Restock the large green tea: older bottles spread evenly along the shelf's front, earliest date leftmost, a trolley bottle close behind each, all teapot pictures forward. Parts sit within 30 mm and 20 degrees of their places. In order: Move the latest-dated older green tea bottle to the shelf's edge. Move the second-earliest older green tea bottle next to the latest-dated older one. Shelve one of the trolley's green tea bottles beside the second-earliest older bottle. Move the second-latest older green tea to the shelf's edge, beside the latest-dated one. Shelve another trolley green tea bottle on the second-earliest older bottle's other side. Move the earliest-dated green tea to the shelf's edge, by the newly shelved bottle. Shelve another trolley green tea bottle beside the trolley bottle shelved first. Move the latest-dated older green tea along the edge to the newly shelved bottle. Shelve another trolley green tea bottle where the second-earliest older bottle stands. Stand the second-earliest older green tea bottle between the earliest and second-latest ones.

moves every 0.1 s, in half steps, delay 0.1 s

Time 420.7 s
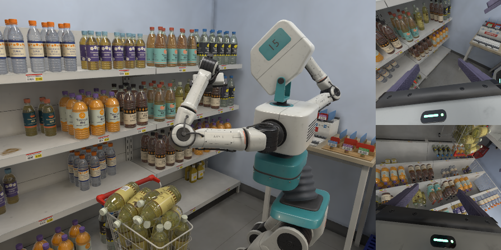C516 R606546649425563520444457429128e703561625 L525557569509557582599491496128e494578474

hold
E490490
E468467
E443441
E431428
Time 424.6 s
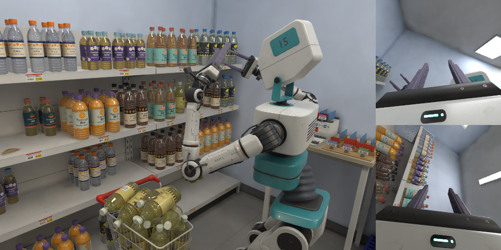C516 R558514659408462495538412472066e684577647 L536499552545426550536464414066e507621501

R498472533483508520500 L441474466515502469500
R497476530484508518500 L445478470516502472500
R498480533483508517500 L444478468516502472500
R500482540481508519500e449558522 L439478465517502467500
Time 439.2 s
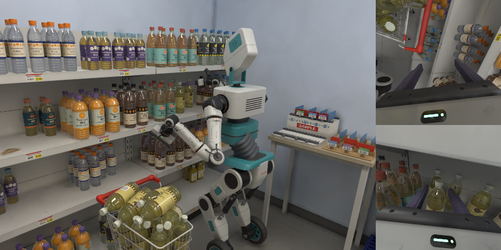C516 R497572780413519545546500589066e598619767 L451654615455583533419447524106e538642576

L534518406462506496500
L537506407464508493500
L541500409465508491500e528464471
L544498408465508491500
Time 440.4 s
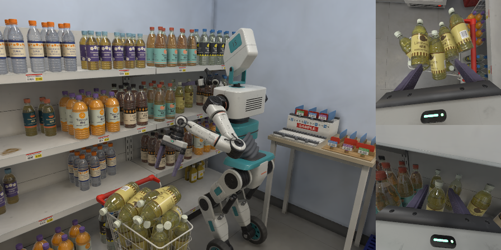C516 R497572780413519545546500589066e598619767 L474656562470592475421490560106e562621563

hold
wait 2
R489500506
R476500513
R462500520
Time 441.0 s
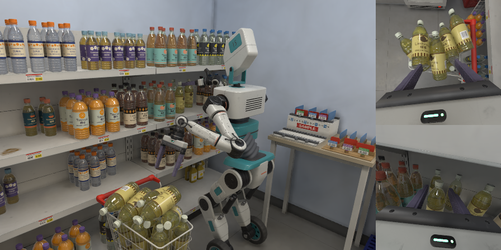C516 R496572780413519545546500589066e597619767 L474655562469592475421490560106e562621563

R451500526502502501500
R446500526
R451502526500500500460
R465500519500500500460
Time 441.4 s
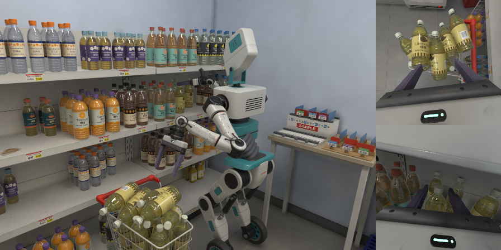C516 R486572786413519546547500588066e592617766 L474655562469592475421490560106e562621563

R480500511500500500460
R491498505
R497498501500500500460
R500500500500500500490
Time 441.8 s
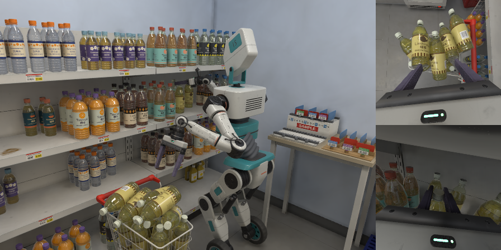C516 R480572789413519546547500588030e589615765 L474655562469592475421490560106e562621563

R500500500500500500490
R500500500500500500490
hold
hold
hold
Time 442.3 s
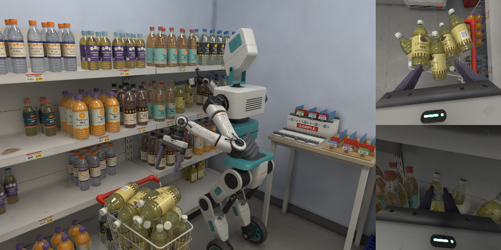C516 R480573789413519546547500588030e589615765 L474655562469592475421490560106e562621563

R498498499
R498494499
R500484500
R501476498
R503474497
R503482497
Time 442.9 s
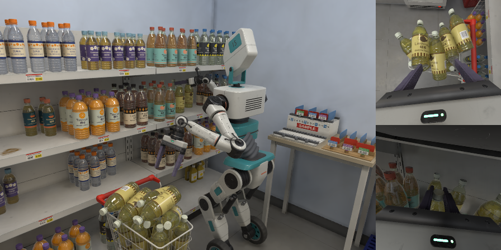C516 R480571789413520546547500588030e588613765 L474655562470592475421490560106e562621563

R503486499
hold
hold
hold
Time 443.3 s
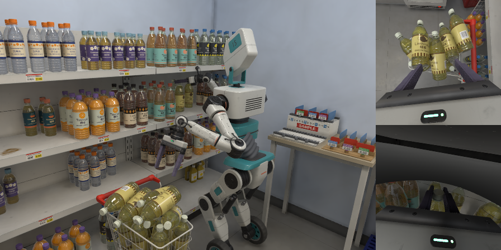C516 R480569789413519546547500588030e588612766 L474655562469592475421490560106e562621563

R503496497
R519496493502504501500
R540496489500510500500
R567498482498516499500
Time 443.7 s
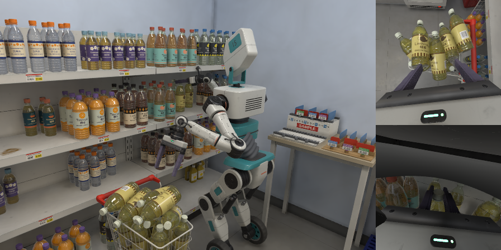C516 R483570788414519548549500587030e589613765 L474655562470592475421490560106e562621563

R584498479498520499500
R578500482499522497500
R560502488501520498500
R534508493500512500500
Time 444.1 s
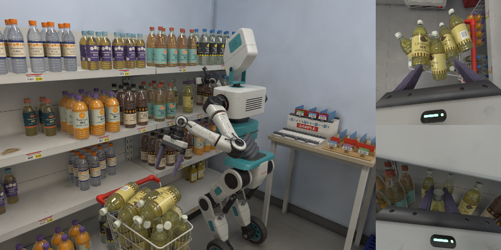C516 R499570784422520560561500579030e591616766 L474655562469592475421490560106e562621563

R512512499
R502510501
R500510500500500500530
R501508498
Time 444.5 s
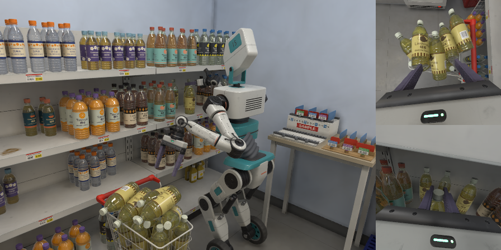C516 R502572784424519563564500577030e593618765 L474655562469592475421490560106e562621563

hold
hold
hold
hold
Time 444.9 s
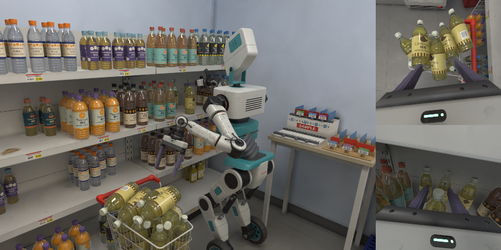C516 R502573784425520563564500577060e593619765 L474655562469592475421490560106e562621563

L500500500
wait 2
R510500492
R522500481500502500500
R541500468
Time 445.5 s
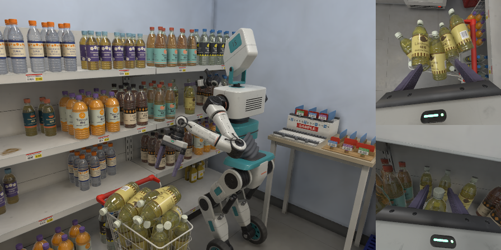C516 R504573782425520563564500577060e593619765 L474655562469592475421490560106e562621563

R555500461502498501506e520508505
R560498479503492503500e545516512
R560498503504486506500e573524513
R555496529505478509500
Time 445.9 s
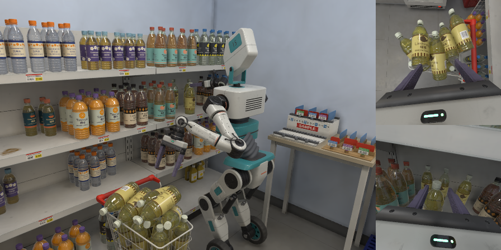C516 R515573777422517560561500579066e599622766 L474656562469592475421490560106e562621563

R545492551507476510500
R524492568507480510500
R499496576504486506500
R465498574501490503500
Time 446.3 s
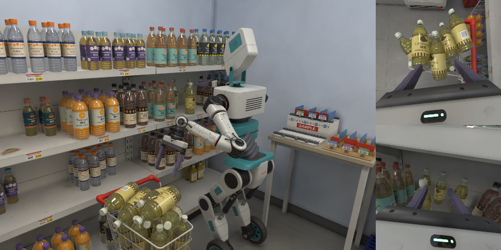C516 R523572789412509547548500588066e622627768 L474655562469592475421490561106e562621563

R436500570500492500500
R419500562500490500500
R413500557502488501500
R411500556502488501500
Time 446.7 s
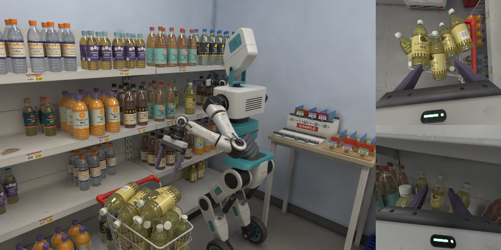C516 R509572804409509540540500592066e620624770 L474655562469592475421490560106e562621563

R409500556500488500500
R413500553500488500500
R422500546500490500500
R446500533501494498500
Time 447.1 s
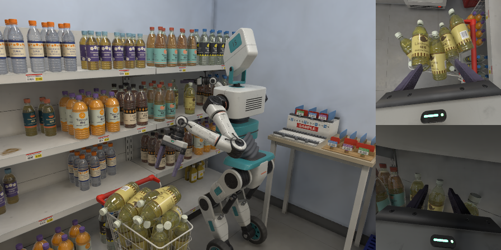C516 R490572817405508531531500595066e608615773 L474655562469592475421490560106e562621563

R468500517501496498500
R485500504
hold
hold
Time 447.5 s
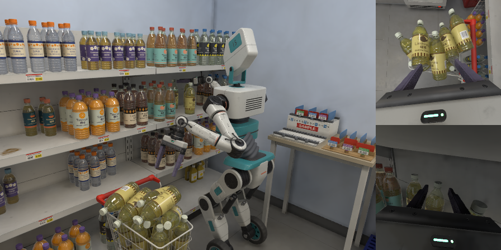C516 R484571820405509529529500596066e602610773 L474655562469592475421490560106e562621563

hold
hold
R486502502
R473502506
R458500510
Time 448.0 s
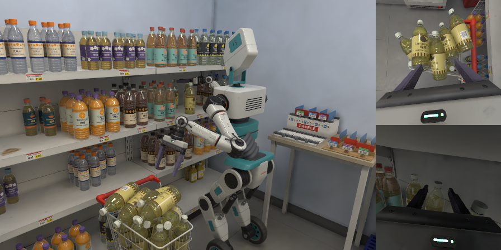C516 R483572821405509529529500596066e601610773 L474655562469592475421490560106e562621563

R447500516
R441500515
R445502515500500500460
R460502511500500500460
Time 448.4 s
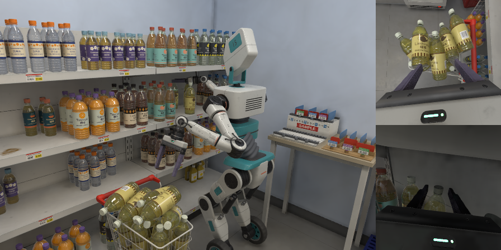C516 R472572823405509529529500596066e591604771 L474655562469592475421490560106e562621563

R478500505500500500460
R490498502500502500460
R497500501500502500463
hold
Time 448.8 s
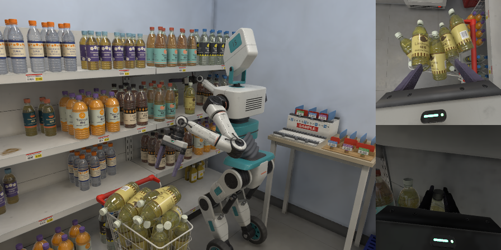C516 R466572825405509529529500596030e586600769 L474655562469592475421490561106e562621563

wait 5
R500498500
R500496500
R498486499
R498476499
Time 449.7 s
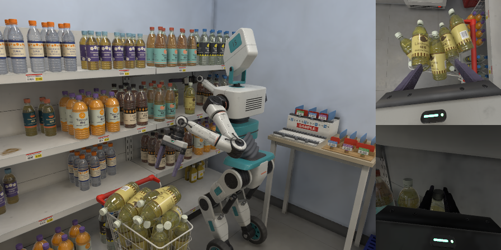C516 R466572825405510529529500596030e586600769 L474655562469592475421490560106e562621563

R501474498
hold
R503486499
hold
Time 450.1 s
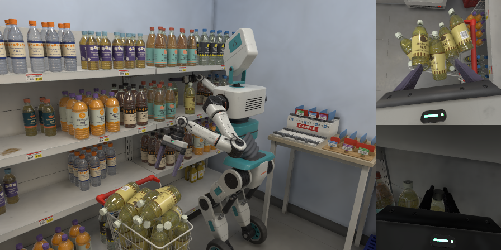C516 R465570825405510529529500596030e586598770 L474655562469592475421490560106e562621563

hold
hold
hold
R508494482502494501500
R515494463502486501500
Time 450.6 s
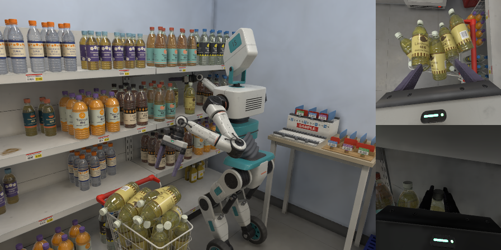C516 R465569825405509529529500596030e586598770 L474655562469592475421490561106e562621563

R525496439500476500500
R532494418500468500500
R535496413498464499500
R533494421500462500500
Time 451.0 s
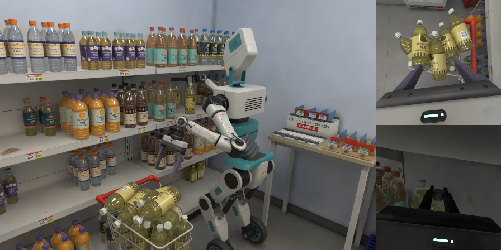C516 R470569813401509513513500599030e591603771 L474655562470592475421490560106e562621563

R526496442502462501500
R521496463500462500500
R518496475500462500500
R517494477500462500500
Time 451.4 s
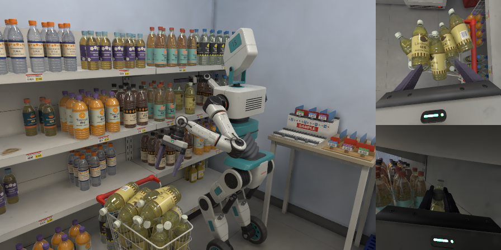C516 R476569800402509485485500599030e593603772 L474655562469592475421490560106e562621563

R515494481500466500500
R516494483502470501500
R513496486502480501500
R508494493500490500500
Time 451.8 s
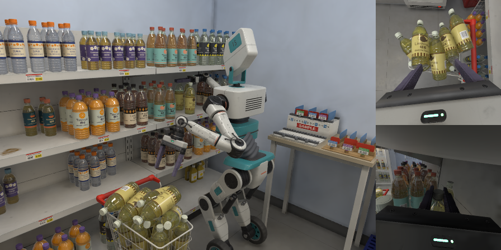C516 R480569796409509459459499591030e587592772 L474655562469592475421490560106e562621563

hold
hold
R501496498
hold
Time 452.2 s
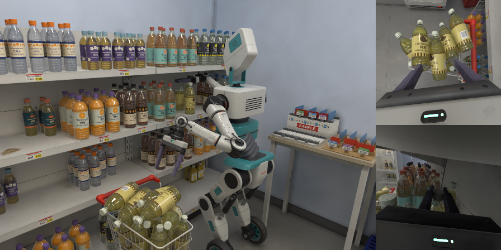C516 R480569795411509455455499589030e586589772 L474655562469592475421490560106e562621563

R500496500
R495496502500506500500
R490496502500514500500
R485498504500524500500
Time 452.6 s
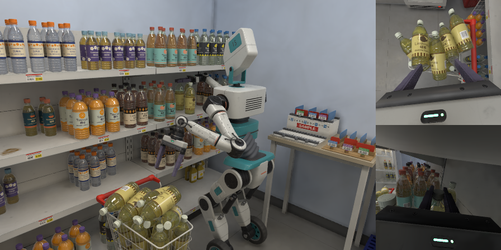C516 R480569795410510457456500590030e586590772 L474655562469592475421490560106e562621563

R483498503500530500500
R499496497500530500500
R520496489499524502500
R533498486499516502500
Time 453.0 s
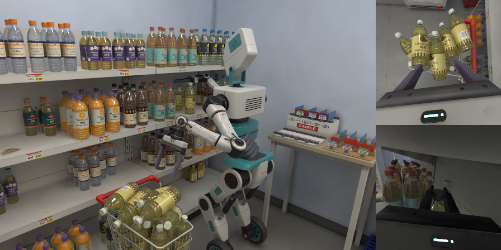C516 R477570796403510476476500597030e592603772 L474655562470592475421490560106e562621563

R533500486502510501500
R520504489
R507508494
R501508498
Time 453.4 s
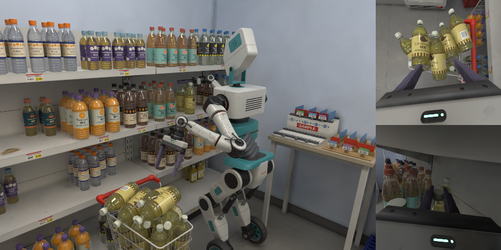C516 R483571794402510486486500599030e600611772 L474655562469592475421490560106e562621563

R499510497500500500530
R498510499
hold
hold
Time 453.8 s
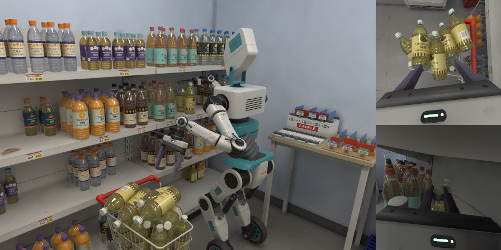C516 R484572794401509486485500599030e601612772 L474655562469592475421490561106e562621563

hold
hold
hold
hold
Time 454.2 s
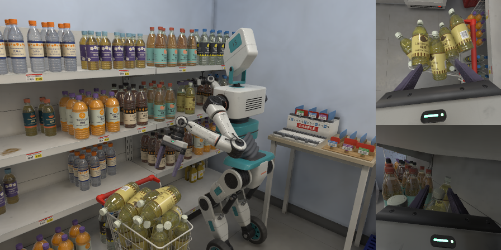C516 R483573794402509485485500599060e601612772 L474655562469592475421490560106e562621563

R500502500 L492494499500498504500
L480488495502494510500
L466480493504490520500
L453472492507488527500
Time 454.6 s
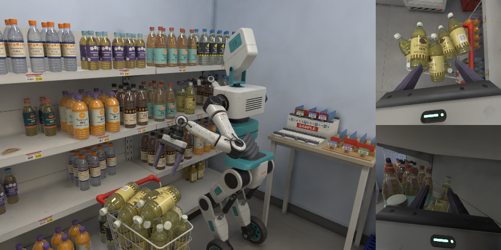C516 R483573794402509485485500599060e601612772 L471654561465590475420485558106e562622563

L445468491508486532500
L444466488507484534500e489536524
L446466489509484535500e489538526
L446466489509486535500e488534523
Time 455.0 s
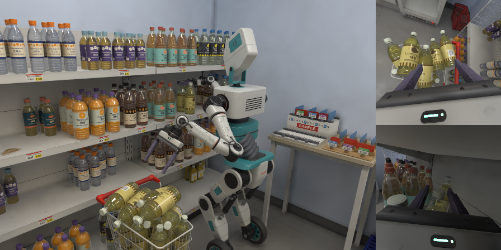C516 R483573794402510485485500599060e601612772 L459646559447581475420462547106e560628567

Re505496504 L446464489507486534500e483532523
L446462489507484534500e480532526
L446462489507484534500e477532527
L446464489507486534500e476534529
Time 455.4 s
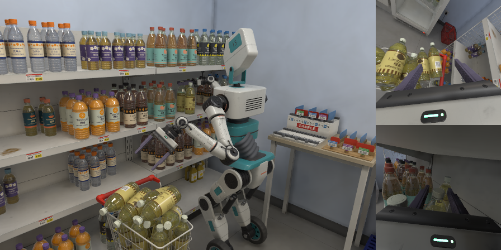C516 R483573794402510485485500599060e601612772 L447639556431567473428440535106e556635572

L448464488507486534500e473534532
L451466487509486533500
L455468488512486532500
L461470489517488532500
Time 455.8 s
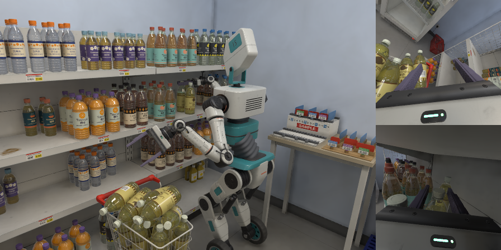C516 R483573794402510485485500599060e601612772 L435631554419550468443421523106e550642579

L466474489519490531500
L468476488519490531500
L468476488520490529500
L470474489522492530500e469522541
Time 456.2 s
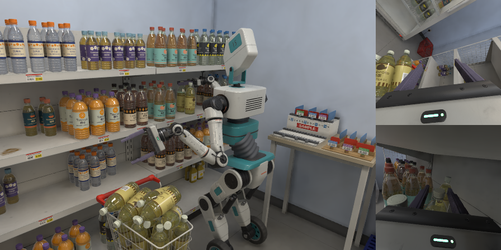C516 R483573794402510485485500599060e601612772 L427625551412535468462408506106e544648586

L471474487521492531500
L471476487520490529500
L470476489520490529500
L473478488522492530500
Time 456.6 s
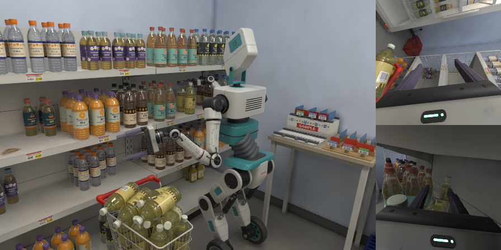C516 R483573794402510485485500599060e601612772 L420619548408519466484402488106e537653595

L479484488523492528500
L486488492524492524500
L494498493528492521500e470510548
L502504495529494518500
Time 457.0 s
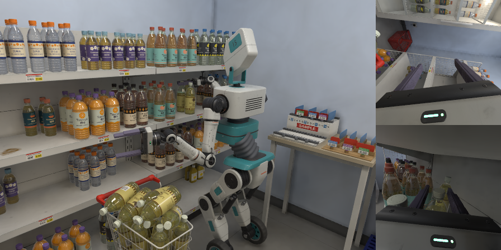C516 R483573794402510485485500599060e601612772 L416616546408507463505405470106e530655603

L503504497520496509500
L503502499505498502500
hold
hold
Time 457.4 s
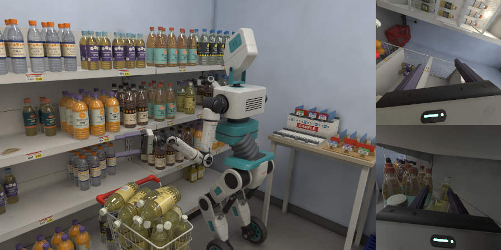C516 R483573794402510485485500599060e601612772 L417617545408506461512409459106e527657610

L503504499515498507500
L506508496529496513500
L509510495532494517500
L509510495532494517500
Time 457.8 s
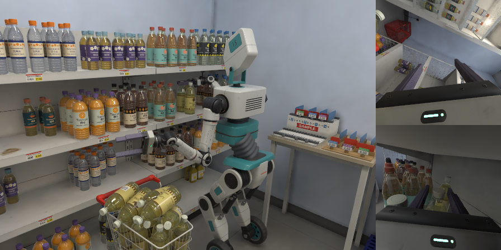C516 R483573794402510485485500599060e601612772 L418618545409505460518417447106e526657613

L511512496533494515500e478500545
L514516498534492513500
L521524503533490508500
L531534505533490504500
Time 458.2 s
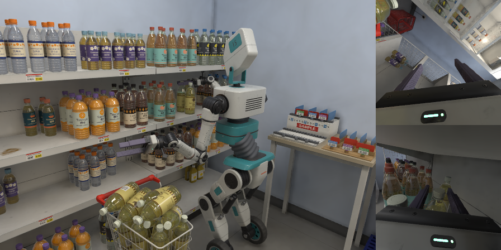C516 R483573794402510485485500599060e601612772 L421621544410506456530436430106e521657623

L540540509535490500500
L543544513536488499500
L543546513534488498500
L543546513534488498500
